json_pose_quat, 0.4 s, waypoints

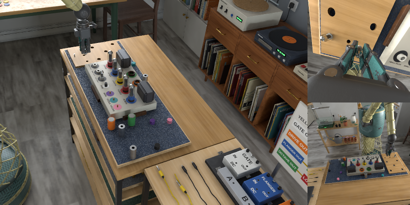R 692 -254 95, 1 0 -100, -37 -93 0, 16. Base. Camera -236 -1509 1096, 59 46 -67, 67 -74 8
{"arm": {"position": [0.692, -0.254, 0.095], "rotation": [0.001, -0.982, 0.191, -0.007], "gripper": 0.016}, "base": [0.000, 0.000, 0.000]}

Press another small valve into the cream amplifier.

{"arm": {"position": [0.647, -0.389, 0.137], "rotation": [0.000, -0.982, 0.191, -0.005], "gripper": 0.007}}
